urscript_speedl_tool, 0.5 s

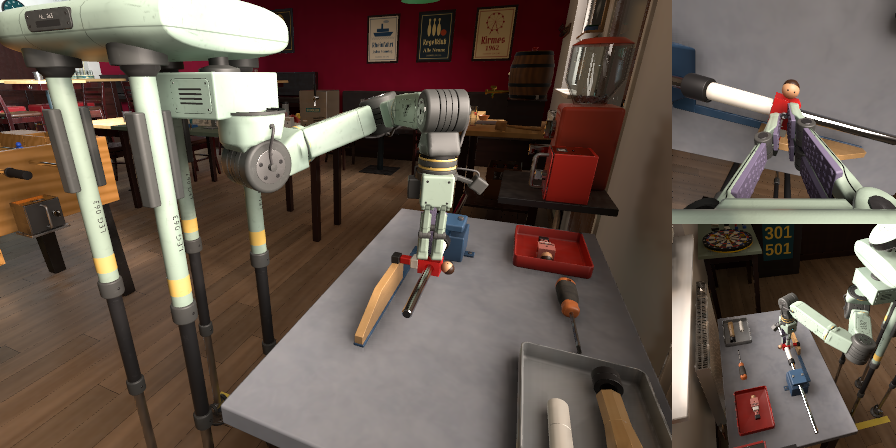R 171 300 636, 0 100 0, -16 0 -99, 8. Base. Camera 1177, 0 36 93, 100 1 0

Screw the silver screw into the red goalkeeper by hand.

speedl(in_tool([0.007, -0.012, 0.000, 0.00, 0.00, 2.25]), a=5)
rq_move(243)
set_base([0.000, 0.000, 0.000])
